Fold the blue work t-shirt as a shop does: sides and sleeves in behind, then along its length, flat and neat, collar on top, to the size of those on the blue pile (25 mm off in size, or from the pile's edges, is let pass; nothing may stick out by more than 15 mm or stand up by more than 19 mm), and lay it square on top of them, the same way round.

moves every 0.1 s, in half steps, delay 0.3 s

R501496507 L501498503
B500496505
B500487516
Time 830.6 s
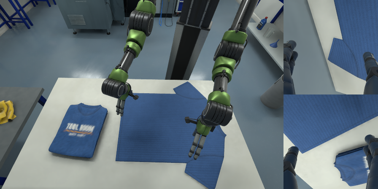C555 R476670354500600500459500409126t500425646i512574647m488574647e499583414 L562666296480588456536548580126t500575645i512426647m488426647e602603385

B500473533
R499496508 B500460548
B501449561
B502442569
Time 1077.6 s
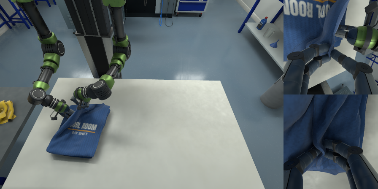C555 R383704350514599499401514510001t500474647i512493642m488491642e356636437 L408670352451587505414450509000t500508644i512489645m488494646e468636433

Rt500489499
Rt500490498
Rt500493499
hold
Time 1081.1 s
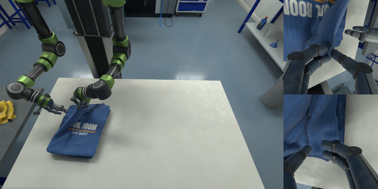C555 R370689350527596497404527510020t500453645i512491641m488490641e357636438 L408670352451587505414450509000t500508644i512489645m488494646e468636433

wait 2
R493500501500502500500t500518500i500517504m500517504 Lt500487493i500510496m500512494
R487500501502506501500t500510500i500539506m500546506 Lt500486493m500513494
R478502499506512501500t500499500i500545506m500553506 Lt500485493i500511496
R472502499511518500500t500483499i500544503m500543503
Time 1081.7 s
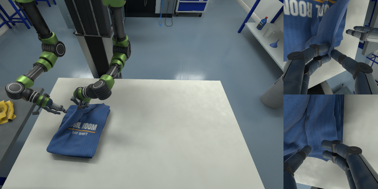C555 R369689350527596497404527510020t500453646i512491641m488490641e357636437 L408670352451587505414450509000t500508644i512489645m488494646e468636433

R468504497515526500500t500475500i500538501m500538500 L498500504
R465506496520534500500t500480500i500529499m500525499 L496500505
R463508495522540499500 L490502509499500497500t500485492
R460510496524544500500 L484502513500500496500
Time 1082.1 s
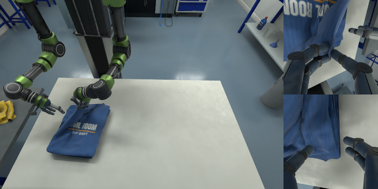C555 R366690350527596499405527517070t500453646i512538648m488541648e357636437 L408670352451587505414450509000t500508644i512489645m488494646e468636433

R460510496524546500500 L478504516499500493500
R460510496525546498500 L472506520499500491500
R463510495523546497500 L466510524498500488500
R466508494522546494500 L459512528498500488500
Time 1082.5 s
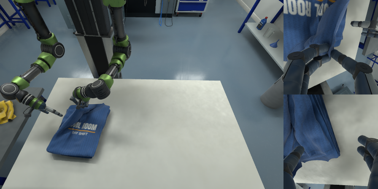C555 R360691349528596505411524539107t500437646i512561647m488561647e356636435 L407671353452588505413452509000t500508644i512489645m488494646e468636433

R467508495522546494500 L457516529497500486500
R470508494522546494500 L457518529497500486500
R472510494520546493500 L457520529498500484500
R474510495521546492500 L457522529498500484500
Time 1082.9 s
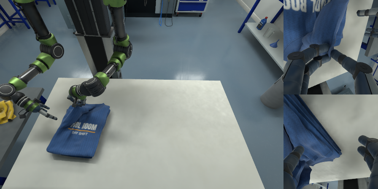C555 R354693348532594510424519563108t500437646i512561647m488562647e355636434 L401673357457590505410457509000t500508644i512489645m488494646e469636434

R476510496519546491500 L457522529498500484500
R476510494519548491500 L457524529498500484500
R478508495519548491500 L458526527498500484500
R481510494517548490500 L458530527498500484500
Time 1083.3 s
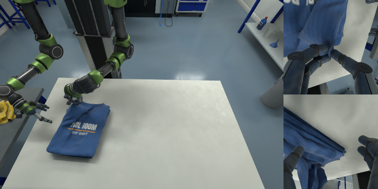C555 R350694347538592512443513581108t500437646i512561647m488562647e355636433 L395676361466594504407465509000t500508644i512489645m488494646e471636434

R483510495518546488500 L460532526496500483500
R485510495516546487500 L461534525496500483500
R487508494516544489500 L463536525496500483500
R489508495514542488500 L464538524498500484500
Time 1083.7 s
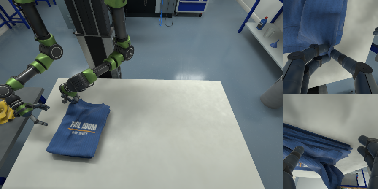C555 R347696346546588511466507594108t500437646i512561647m488562647e354636432 L388681365474597503404474510000t500508644i512489645m488494646e471636431

R494506498511538490500 L466538522499500482500
R499506497508532491500 L468540523499500482500
R504504500505524493500 L471542522497500481500
R509502499503516497500 L472544520497500481500
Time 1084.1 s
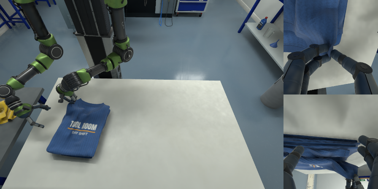C555 R345697345554584506489500599108t500437646i512561647m488562647e355636433 L382686369483599502402483510000t500508644i512489645m488494646e470636428

L475546518498500480500
L478546515498500480500
L484544513498500480500
L487542510498500480500
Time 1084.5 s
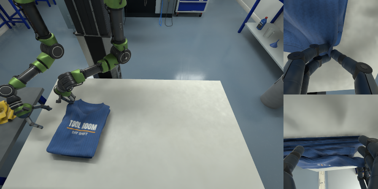C555 R345698344557582502502496600108t500437646i512561647m488562647e356636435 L378693372494600501401494510000t500508643i512489645m488494646e466636425

L491536507497500481500
L493528506498500484500
L496520505498500488500
L498512504499500493500
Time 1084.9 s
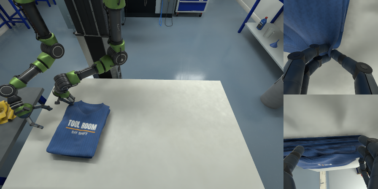C555 R346698344557582501503496600108t500437646i512561647m488562647e356636435 L375700373505600500401505510000t500508643i512489645m488494646e461636421

L499508502
hold
hold
R502498501 Lm500514494
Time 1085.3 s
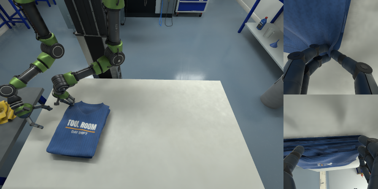C555 R346698344557582501503496600108t500437646i512561647m488562647e356636435 L374704373512599499401512510000t500507643i512489645m488494646e458636419

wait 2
R503504499
R503508497499500497500
R505518493
R506528492500500496500
R507536488500500496500
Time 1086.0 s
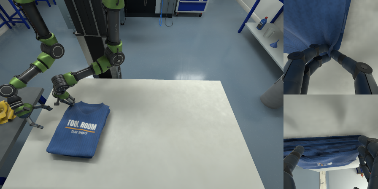C555 R346698344557582501503496600108t500437646i512561647m488562647e356636435 L374704373512599499401512510000t500508643i512489645m488494646e457636419

R508540486500500496500
R508540486500500496500
R507538488500500496500
R507530490
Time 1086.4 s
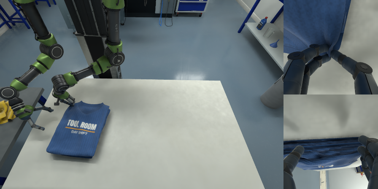C555 R346702343559581501503496600108t500437646i512561647m488562647e355636433 L374704373512599499401512510000t500508643i512489645m488494646e457636419

R505522493499500497500
R503512497
hold
hold
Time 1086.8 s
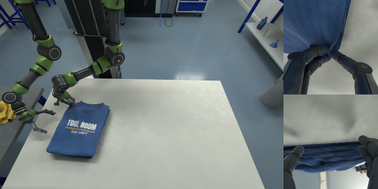C555 R347708340561579501503496600108t500437646i512561647m488562647e353636429 L374704373512599499401512510000t500508643i512489645m488494646e457636419

hold
L504496502
R502500501 L504494500
L505490498500500504500
L508486497499502506500
